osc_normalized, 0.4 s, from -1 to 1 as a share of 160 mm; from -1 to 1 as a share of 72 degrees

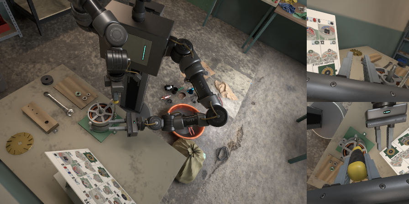R 416 37 315, 1 -1 -100, 87 49 0, 29. L 510 57 196, 43 -90 1, -90 -43 0, 24. Base. Camera 858 215 973, -58 -1 -81, -27 95 18

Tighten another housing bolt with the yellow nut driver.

[-0.040, -0.023, -0.051, 0.000, 0.000, 0.000, 1.00, 0.000, 0.000, 0.000, 0.000, 0.000, 0.000, 0.56, 0.000, 0.000, 0.000]
